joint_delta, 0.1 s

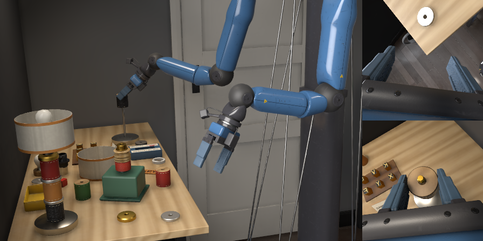R joints 64 11 93 18 -59 157, 384 -710 220, 54 -51 -67, -69 -72 0, 51. L joints -10 -3 107 0 -75 113, 522 137 164, 49 -9 -87, -86 -24 -46, 94. Torso joints 816. Base. Camera 1283 1199 659, -52 -82 -26, -84 54 -4

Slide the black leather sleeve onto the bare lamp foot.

R499495433514569474490 L500500500499500500500
